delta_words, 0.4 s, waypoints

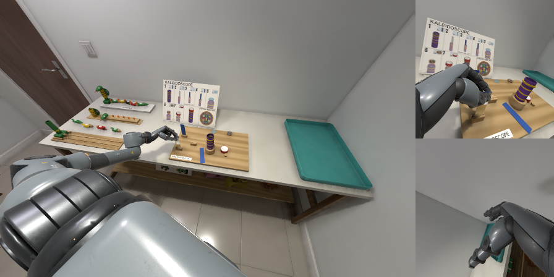R 569 383 -30, -23 -14 96, 96 14 25, 96, tips 17 -13 122, 29 106 123, 6 107 125, -18 107 121. L -187 587 548, 82 56 -6, -18 16 -97, 0, tips 17 -40 123, 24 -54 124, 6 -52 125, -13 -40 62. Base. Head 33 47. Camera 715, 0 73 68, 100 0 0

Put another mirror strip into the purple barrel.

R right 0 L up 25 near 1t502482492i499510496m500510495r500499496 B500500500
